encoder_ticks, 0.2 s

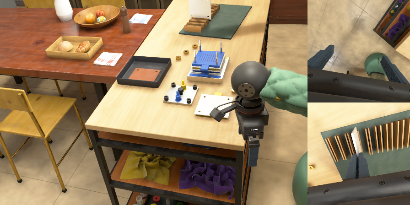R joints 133 77 -123 82 -83 100 30, 693 -778 181, 0 0 -100, -45 -89 0, 3. L joints 142 69 -126 98 108 -100 25, 692 557 262, 0 0 -100, 0 -100 0, 110. Torso joints 460. Base. Camera 859 1207 927, 8 -80 -60, -99 0 -13
3564,2926,650,2979,1108,3187,2386,3,3660,2829,613,3162,3282,908,2336,110,460,0,0,2048

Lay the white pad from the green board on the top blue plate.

3572,2916,671,2968,1130,3214,2391,0,3660,2829,613,3162,3282,908,2336,110,460,0,0,2048
